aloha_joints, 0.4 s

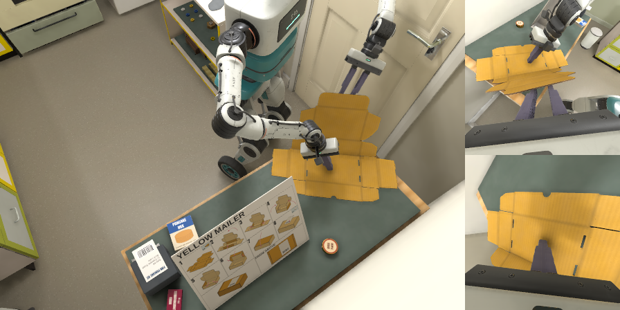R joints 95 60 -121 109 68 -40 -58, 510 -258 827, 41 21 -89, -79 -41 -46, 0. L joints 99 30 -99 102 -66 48 -4, 432 -58 994, -2 -62 -78, -92 -29 25, 30. Torso joints 362. Base. Camera 552 -930 1961, -30 38 -87, 82 57 -3
[1.722, 0.522, -1.730, 1.783, -1.158, 0.845, -0.066, 0.23, 1.650, 1.056, -2.106, 1.899, 1.178, -0.695, -1.020, 0.00, 0.362, 0.000, 0.000, 0.000]

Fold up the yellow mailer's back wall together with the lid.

[1.716, 0.409, -1.991, 1.870, -1.762, 0.429, 0.441, 0.05, 1.617, 1.028, -2.113, 1.860, 1.162, -0.664, -1.006, 0.00, 0.360, 0.000, 0.000, 0.000]
